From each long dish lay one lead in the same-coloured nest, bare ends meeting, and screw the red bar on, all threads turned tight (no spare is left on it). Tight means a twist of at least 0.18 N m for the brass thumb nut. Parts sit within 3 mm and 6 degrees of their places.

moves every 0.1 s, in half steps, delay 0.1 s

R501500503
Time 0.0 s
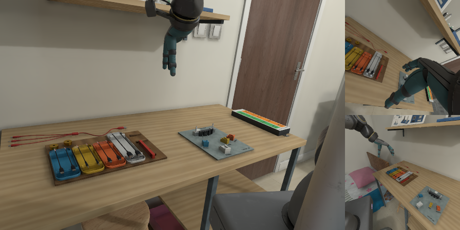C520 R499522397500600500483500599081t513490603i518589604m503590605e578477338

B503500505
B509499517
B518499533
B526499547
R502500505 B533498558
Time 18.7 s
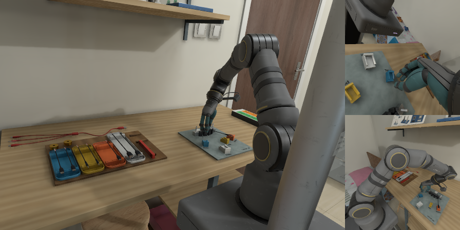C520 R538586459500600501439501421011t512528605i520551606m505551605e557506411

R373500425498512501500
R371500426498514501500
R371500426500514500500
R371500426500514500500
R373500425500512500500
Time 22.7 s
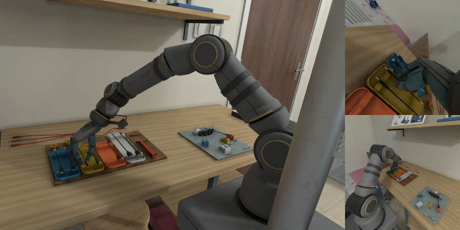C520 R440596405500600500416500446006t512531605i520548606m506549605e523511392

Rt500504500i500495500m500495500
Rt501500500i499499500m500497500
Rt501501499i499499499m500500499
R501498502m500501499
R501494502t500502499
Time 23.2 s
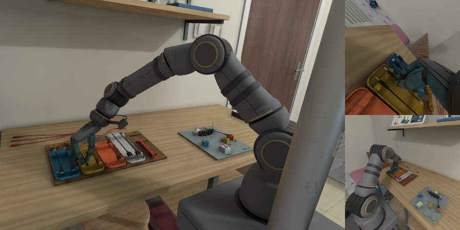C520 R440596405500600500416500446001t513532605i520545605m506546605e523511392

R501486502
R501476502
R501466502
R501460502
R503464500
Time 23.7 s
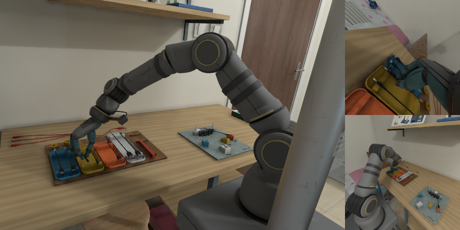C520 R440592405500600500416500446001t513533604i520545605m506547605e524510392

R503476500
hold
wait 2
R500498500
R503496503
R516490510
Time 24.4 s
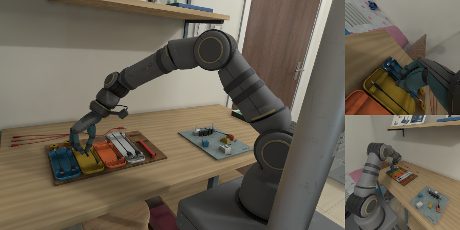C520 R441588405500600500416500446001t513533604i520545605m506547605e525508391

R535484523
R560484536500498500500
R581490549
R599494560502498499500
R613498567502498499500e551470504
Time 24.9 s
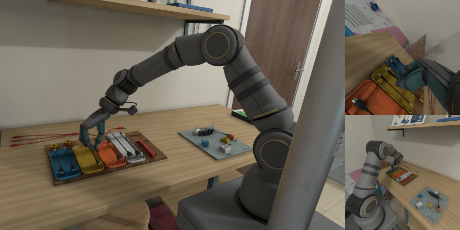C520 R448586409500600500416500446001t513533604i520545605m506547605e530505392

R619498572502496499500
R622500572502496499500
R623500573
R623500573502496499500
R623500573m500499500
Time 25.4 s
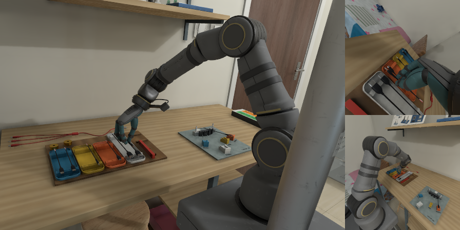C520 R472586423500600502417501444001t513533604i520545605m506547605e541499393

R622500572502496496500
R622500572
R622500572
R623500573502498499500
R623500573502496499500
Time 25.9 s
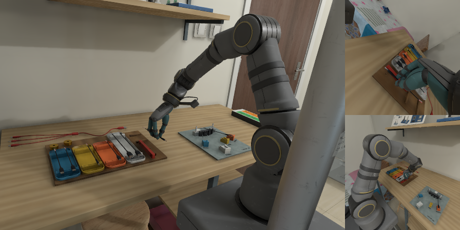C520 R497586437501600503418502442001t513533604i520545605m506546605e549498395

R623500573
R621500573502496499500
R622502572
R622500572502496496500e518522540
R623500573e519526544
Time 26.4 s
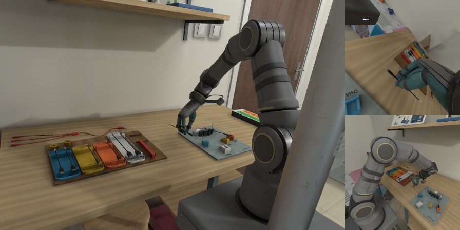C520 R521586451501600504420503441001t513533604i520545605m506546605e554500401

R619500572e521530546
R612502567502498499500
R602502560
R585502551502498499500
R570506542502498499500
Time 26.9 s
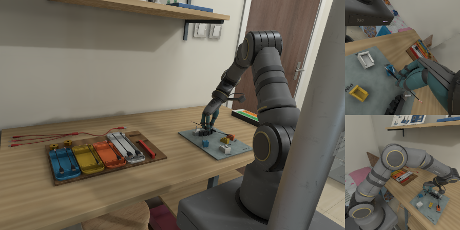C520 R545586465502600504421505439001t513533604i520545605m506546605e559506411

R549512529
R531518518502498499500
hold
R505508503
hold
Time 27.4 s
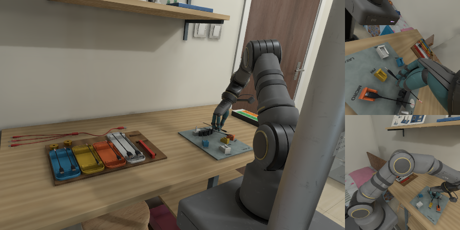C520 R555589471503600505422505438001t513533604i520545605m506546605e562511416

hold
hold
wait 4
R500514503501498502500
R501530504503496500500
R501538504
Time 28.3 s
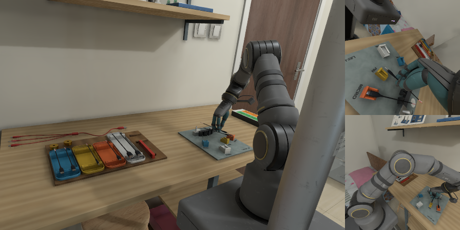C520 R555590471503600506422506438001t513533604i520545605m506546605e562511416

R500536503
R500524500
hold
R500504500
R500502500
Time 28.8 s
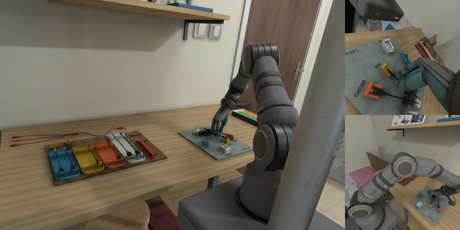C520 R555595471503600507423506437001t513533604i520545605m506546605e563513418

hold
hold
hold
hold
Rt500501500
Rt500499500i500501500m500501500
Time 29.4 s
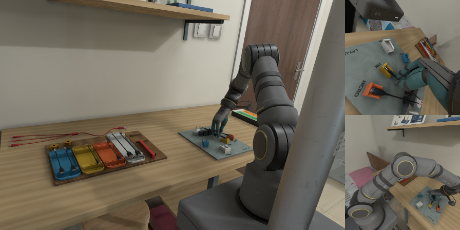C520 R555596471503600507423507437000t513533604i520545605m506546605e562513418

Rt500498500i500502500m500502500
Rt500497500i500503500m500503500
Rt500496500i500504500m500504500
Ri500504500
hold
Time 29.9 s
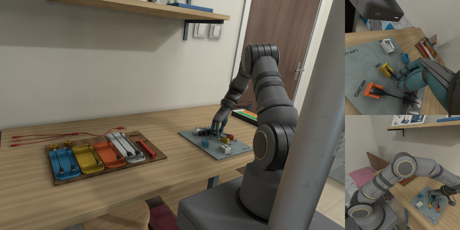C520 R555596471503600507423507437007t512530604i520549605m506550605e562513418

hold
hold
R500494500
R500476500
R496454498
R477444488
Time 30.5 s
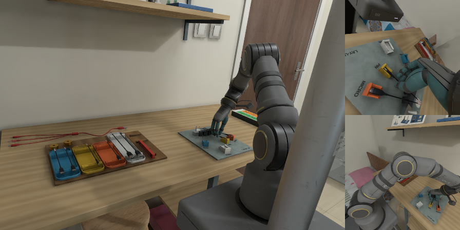C520 R555594471503600507423507437010t512528604i520551605m506551605e563513418

R452448475498502501500
R422464458
R399480447497504503500
R387492439496504501500
R382496435496506501500
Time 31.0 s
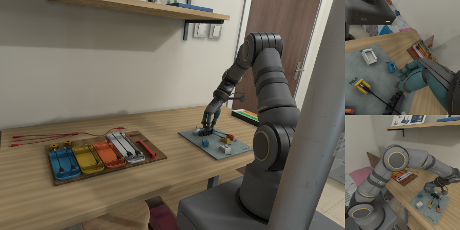C520 R543586465502600506422505438010t512528604i520551605m506551605e560506411

R378498434e465474456
R378498434498504501500e465478459
R378500434497504503500
R379498432497504503500
R379500432497504503500
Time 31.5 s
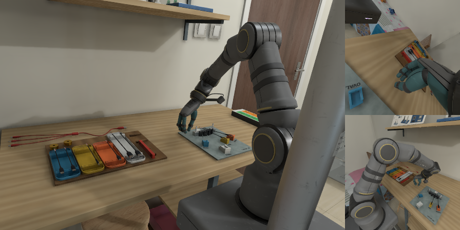C520 R518586452502600504420504440010t512528604i520551605m506551605e553501402

R378498434497504503500
R378500434497506503500
R379498435
R382498435498504501500
R384498436498504501500
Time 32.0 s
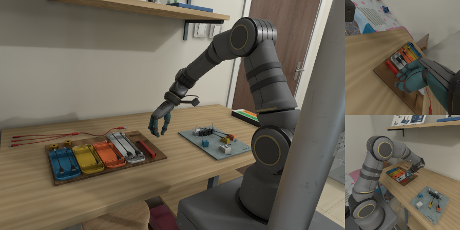C520 R493586439501600502418502443010t512528604i520551605m506551605e547499397

R391500440497504503500
R401500445497504503500
R416502454
R432506463498504501500
R455514475
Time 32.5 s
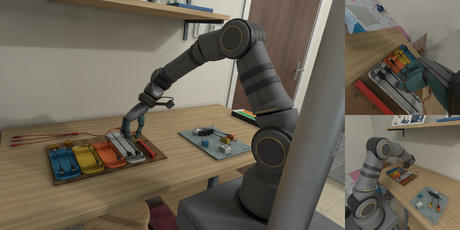C520 R472586428501600501417501445010t512528604i520551605m506551605e540501396

R476518487
R490514495
hold
R500502500
hold
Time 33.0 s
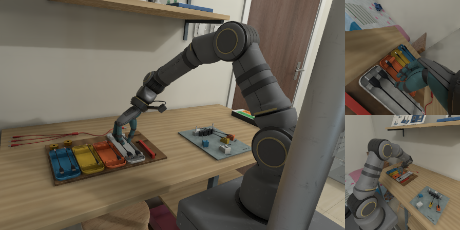C520 R467589425500600500416500446010t512528604i520551605m506551605e538503396

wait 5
R501514502
R501530502498500501500
R501540502498502501500
R501538502
R501526502
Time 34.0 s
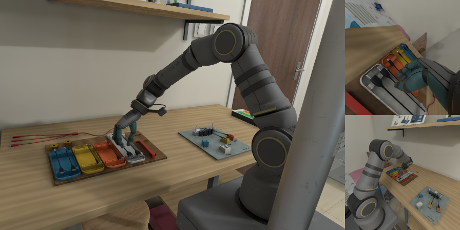C520 R467592425500600500416500446010t512528604i520551605m506551605e537504398

hold
hold
hold
hold
Rt500503500i500497500m500497500
Rt500505500i500495500m500495500
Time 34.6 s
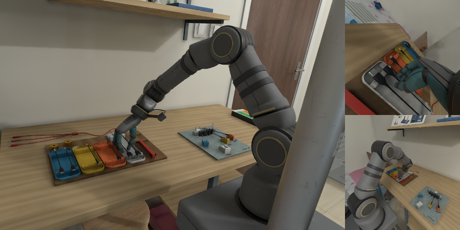C520 R467596425500600500416500446010t512528604i520551605m506551605e536505399

Ri500495500m500495500
Rt500505500i500495500m500495500
Rt500505500i500495500m500495500
Rt500501499i500499499m499499499
Ri499500499
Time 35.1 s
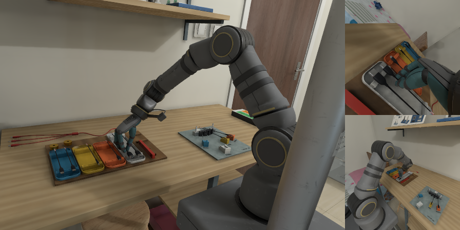C520 R467596425500600500416500446000t512532605i521545606m506545606e536505399

R501498502t501501499
R501492502e496498493
R501482502
R500470500
R500462500t500501500
